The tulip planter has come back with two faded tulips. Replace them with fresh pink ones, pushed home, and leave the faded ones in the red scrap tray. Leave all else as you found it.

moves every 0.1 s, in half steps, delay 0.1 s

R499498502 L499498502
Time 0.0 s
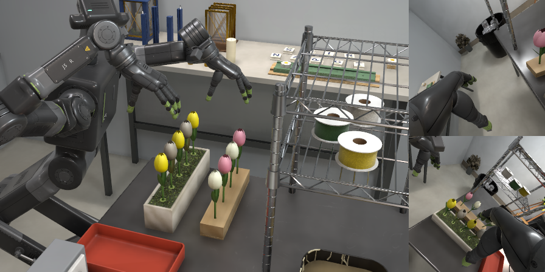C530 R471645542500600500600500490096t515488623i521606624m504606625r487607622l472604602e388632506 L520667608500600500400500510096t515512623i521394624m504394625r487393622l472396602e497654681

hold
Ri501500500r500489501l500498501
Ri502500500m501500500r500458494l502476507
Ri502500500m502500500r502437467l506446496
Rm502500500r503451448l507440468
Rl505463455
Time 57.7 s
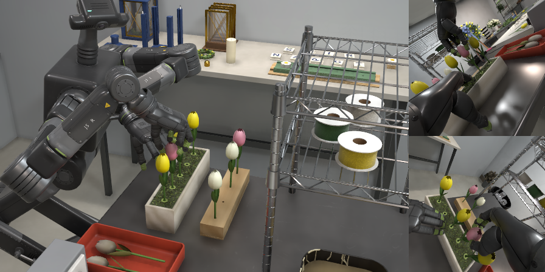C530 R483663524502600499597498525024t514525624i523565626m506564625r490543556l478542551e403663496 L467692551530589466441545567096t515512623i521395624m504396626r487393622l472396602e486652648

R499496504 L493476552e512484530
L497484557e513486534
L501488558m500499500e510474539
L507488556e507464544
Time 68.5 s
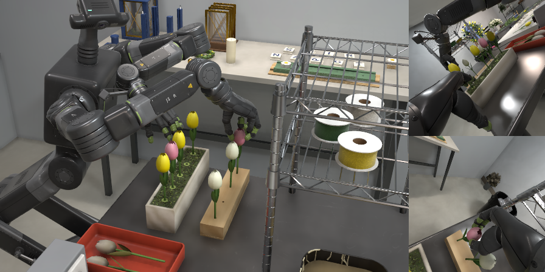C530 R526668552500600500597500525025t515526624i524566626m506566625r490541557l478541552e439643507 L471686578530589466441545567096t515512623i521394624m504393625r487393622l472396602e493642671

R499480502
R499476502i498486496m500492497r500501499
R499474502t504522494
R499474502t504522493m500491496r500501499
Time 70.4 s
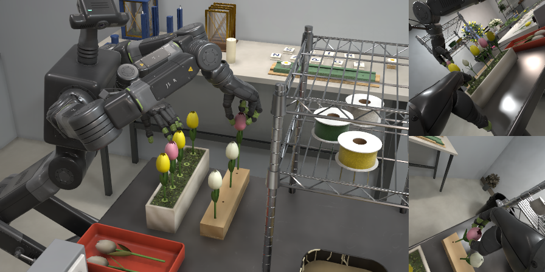C530 R527657552500600500597500525024t514526624i524565626m506565625r490543556l478542551e441638510 L471686578530589466441545567096t515512623i521394624m504393625r487393622l472396602e493642671

R493488506
R490478509
R484468510
R477464508e496494501
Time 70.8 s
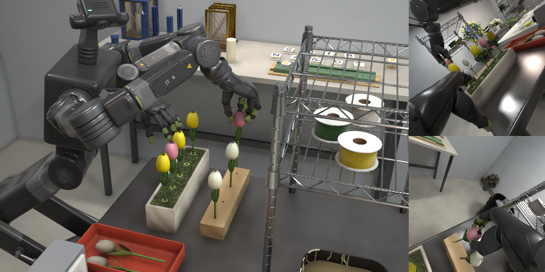C530 R526654553500600500597500525024t514526624i524565626m506565625r490543556l478542551e441637510 L471686578530589466441545567096t515512623i521394624m504393625r487393622l472396602e493642671

R468466502e488498495
R457472495t504523493e478502489
R451478488
R452484482
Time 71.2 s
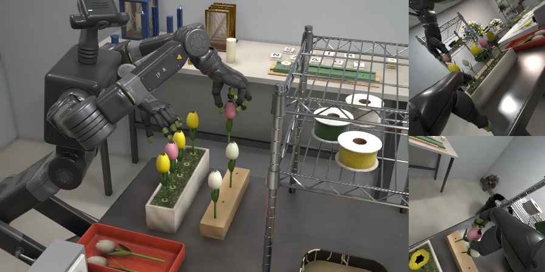C530 R518648552500600500597500525024t514526624i524565626m506565625r490543556l478542551e438636509 L471686578530589466441545567096t515512623i521394624m504393625r487393622l472396602e493642671

R452484482
R451488486501500502500
R449494495
R447496504
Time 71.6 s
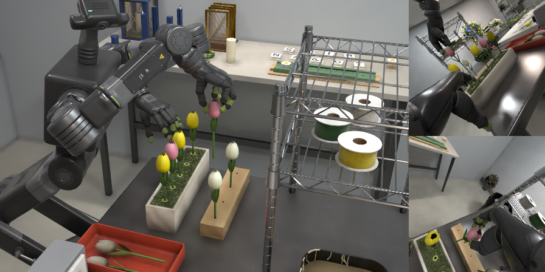C530 R508646549500600501597500525024t515526624i524565626m506565625r490543556l478542551e431638506 L471686578530589466441545567096t515512623i521394624m504393625r487393622l472396602e493642671

R446498508
R447502512
R452508515
R459512515
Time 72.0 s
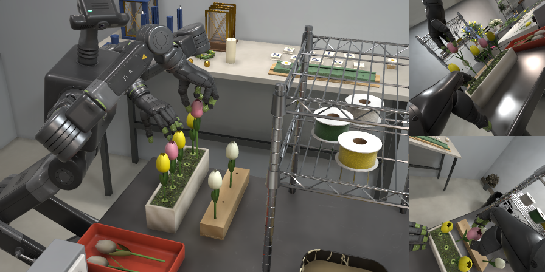C530 R497646550500600501597500525024t515526624i524565626m506565625r490543556l478542551e424640503 L471686578530589466441545567096t515512623i521394624m504393625r487393622l472396602e493642671

R468514513
R478512510
R489506505
hold
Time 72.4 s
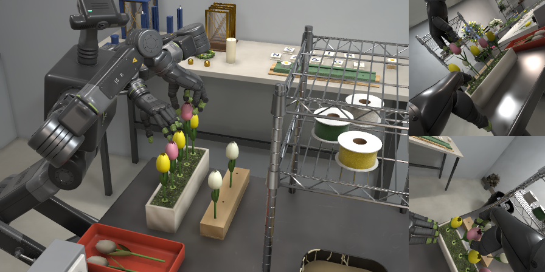C530 R491650552500600501597500525024t515526624i524565626m506565625r490543556l478542551e420643501 L471686578530589466441545567096t515512623i521394624m504393625r487393622l472396602e493642671

R499498502
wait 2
R499502502e503510497
R499506504
R499508504
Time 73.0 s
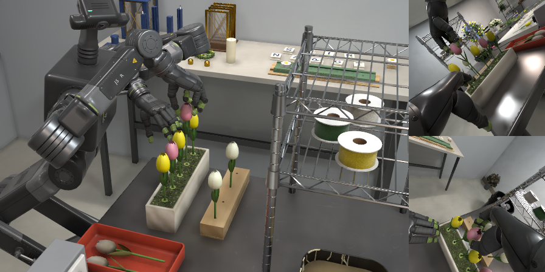C530 R491650552500600501597500525024t515526624i524565626m506565625r490543556l478542551e420644501 L471686578530589466441545567096t515512623i521394624m504393625r487393622l472396602e493642671

R499508502
Rt505523494i497485495
hold
hold
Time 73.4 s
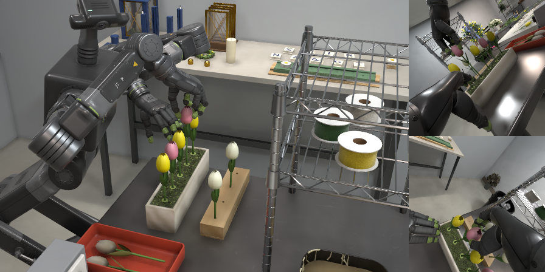C530 R491652552499600501597500525025t515526624i524565626m506565625r490543556l478542551e420645500 L471686578530589466441545567096t515512623i521394624m504393625r487393622l472396602e493642671

hold
Rt503523493m500494498
hold
R495498503
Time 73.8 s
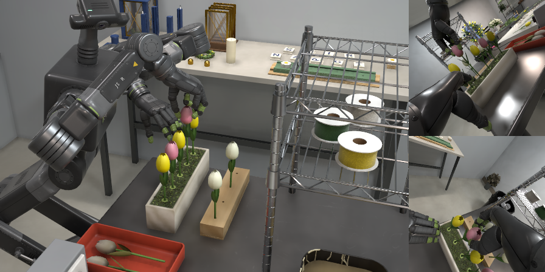C530 R491652552499600501597500525025t516525625i523566626m506565625r490543556l478542551e420645500 L471686578530589466441545567096t515512623i521394624m504393625r487393622l472396602e493642671

hold
R495498503
R497498503t502523493
hold
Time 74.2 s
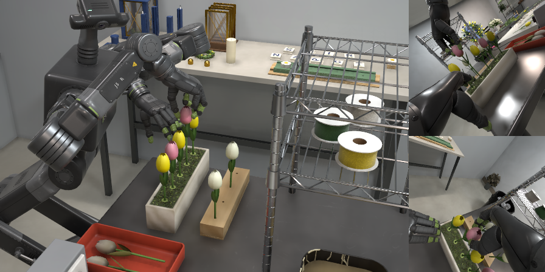C530 R491652552499600501597500525025t516525625i523566626m506565625r490543556l478542551e420645500 L471686578530589466441545567096t515512623i521394624m504393625r487393622l472396602e493642671

hold
R498498501
R498500501
R498502501
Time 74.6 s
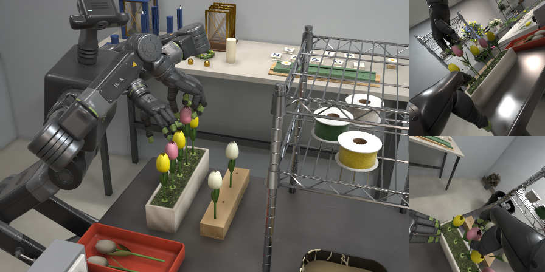C530 R491652552499600501597500525025t515526625i523566626m506565625r490543556l478542551e420645500 L471686578530589466441545567096t515512623i521394624m504393625r487393622l472396602e493642671

R499504502
R499504502
R499504502
R499506502
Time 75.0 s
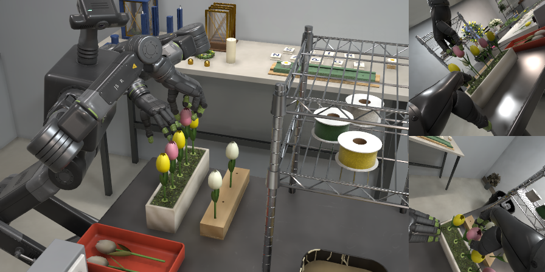C530 R491653552499600501597500525025t515526625i523566626m506565625r490543556l478542551e419646500 L471686578530589466441545567096t515512623i521394624m504393625r487393622l472396602e493642671

R497506503
Rt502523493
hold
hold
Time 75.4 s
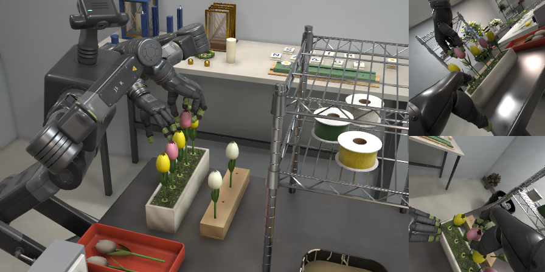C530 R491655552499600501597500525025t515526625i523565626m506565625r490543556l478542551e419646500 L471686578530589466441545567096t515512623i521394624m504393625r487393622l472396602e493642671

R499504502
R498512501
R498516501
R499516502
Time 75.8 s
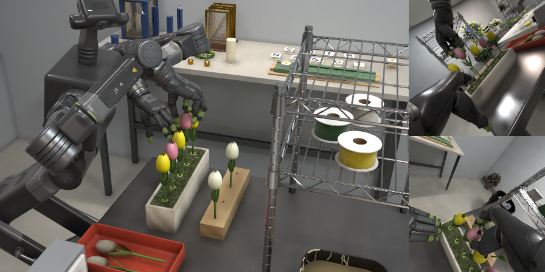C530 R491656552499600501597500525025t515526625i523565626m506565625r490543556l478542551e418647499 L471686578530589466441545567096t515512623i521394624m504393625r487393622l472396602e493642671

R499516504
R497514503
R497512503
R499508502
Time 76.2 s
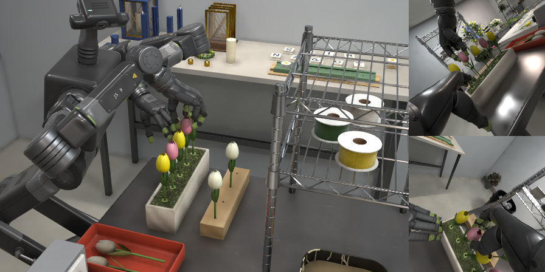C530 R491660552499600501597500525025t515526625i523565626m506565625r490543556l478542551e417649499 L471686578530589466441545567096t515512623i521394624m504393625r487393622l472396602e493642671

R499508502
R499508502
R499506502
R496506501
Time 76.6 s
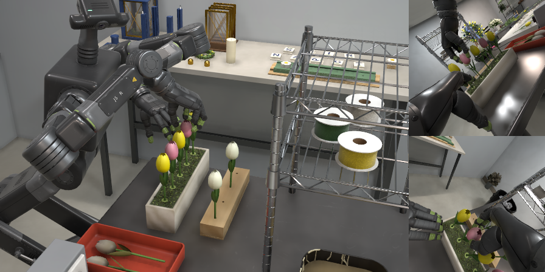C530 R491662552500600501597500525025t515526625i523565626m506565625r490543556l478542551e417650498 L471686578530589466441545567096t515512623i521394624m504393625r487393622l472396602e493642671

R498508501
R499510502
R499510502
hold
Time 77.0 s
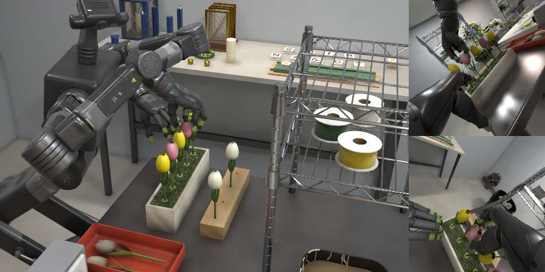C530 R491663552500600501597500525024t515526625i523565626m506565625r490543556l478542551e416650498 L471686578530589466441545567096t515512623i521394624m504393625r487393622l472396602e493642671

R498508501
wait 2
R499504502
R499502502
R499500502
